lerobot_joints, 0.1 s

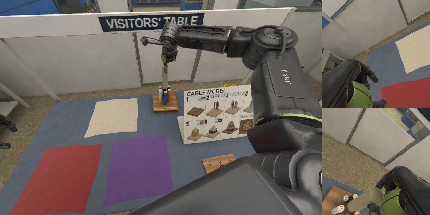R joints 106 41 -107 83 68 -72 72, 625 -268 1078, -1 -1 -100, 91 -42 0, 15, tips 14 26 124, 15 68 125, 6 45 62, -10 43 56, -22 42 51. L joints 75 83 -53 130 76 -83 47, 401 321 1121, -1 0 -100, -100 -2 1, 25, tips 15 -19 124, 15 -74 126, 7 -43 74, -10 -41 66, -21 -39 60. Torso joints 471. Base. Head -22 50. Camera 95 -28 1435, 59 -24 -77, -37 -93 0
{"right_j1.pos": 106.1, "right_j2.pos": 40.5, "right_j3.pos": -106.7, "right_j4.pos": 82.8, "right_j5.pos": 67.8, "right_j6.pos": -71.8, "right_j7.pos": 71.9, "right_grip.pos": 16, "right_thumb_x.pos": 14.2, "right_thumb_y.pos": 25.9, "right_thumb_z.pos": 124.3, "right_index_x.pos": 14.9, "right_index_y.pos": 67.7, "right_index_z.pos": 125.1, "right_middle_x.pos": 6.5, "right_middle_y.pos": 44.8, "right_middle_z.pos": 62.2, "right_ring_x.pos": -10.0, "right_ring_y.pos": 43.1, "right_ring_z.pos": 55.7, "right_little_x.pos": -21.9, "right_little_y.pos": 41.9, "right_little_z.pos": 50.5, "left_j1.pos": 74.8, "left_j2.pos": 82.6, "left_j3.pos": -53.3, "left_j4.pos": 130.3, "left_j5.pos": 75.5, "left_j6.pos": -82.8, "left_j7.pos": 47.4, "left_grip.pos": 26, "left_thumb_x.pos": 14.7, "left_thumb_y.pos": -19.1, "left_thumb_z.pos": 124.4, "left_index_x.pos": 15.3, "left_index_y.pos": -74.4, "left_index_z.pos": 125.6, "left_middle_x.pos": 6.7, "left_middle_y.pos": -43.2, "left_middle_z.pos": 74.5, "left_ring_x.pos": -10.1, "left_ring_y.pos": -40.6, "left_ring_z.pos": 66.3, "left_little_x.pos": -21.3, "left_little_y.pos": -38.8, "left_little_z.pos": 59.8, "t1.pos": 470.6, "forward.pos": 0.0, "left.pos": 0.0, "turn_left.pos": 0.0, "pan.pos": -21.9, "tilt.pos": 50.0}

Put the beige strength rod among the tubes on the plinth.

{"right_j1.pos": 106.6, "right_j2.pos": 40.2, "right_j3.pos": -108.3, "right_j4.pos": 83.3, "right_j5.pos": 67.6, "right_j6.pos": -71.1, "right_j7.pos": 73.4, "right_grip.pos": 0, "right_thumb_x.pos": 18.1, "right_thumb_y.pos": 49.0, "right_thumb_z.pos": 117.2, "right_index_x.pos": 18.6, "right_index_y.pos": 44.8, "right_index_z.pos": 117.1, "right_middle_x.pos": 6.5, "right_middle_y.pos": 44.9, "right_middle_z.pos": 62.1, "right_ring_x.pos": -10.1, "right_ring_y.pos": 43.4, "right_ring_z.pos": 55.6, "right_little_x.pos": -21.5, "right_little_y.pos": 41.9, "right_little_z.pos": 50.5, "left_j1.pos": 74.8, "left_j2.pos": 82.6, "left_j3.pos": -53.3, "left_j4.pos": 130.3, "left_j5.pos": 75.5, "left_j6.pos": -82.8, "left_j7.pos": 47.4, "left_grip.pos": 26, "left_thumb_x.pos": 14.9, "left_thumb_y.pos": -19.3, "left_thumb_z.pos": 124.4, "left_index_x.pos": 15.2, "left_index_y.pos": -74.6, "left_index_z.pos": 125.6, "left_middle_x.pos": 6.7, "left_middle_y.pos": -43.2, "left_middle_z.pos": 74.6, "left_ring_x.pos": -10.2, "left_ring_y.pos": -40.8, "left_ring_z.pos": 66.0, "left_little_x.pos": -20.9, "left_little_y.pos": -39.2, "left_little_z.pos": 59.5, "t1.pos": 470.6, "forward.pos": -0.1, "left.pos": 0.0, "turn_left.pos": 0.0, "pan.pos": -21.9, "tilt.pos": 50.0}
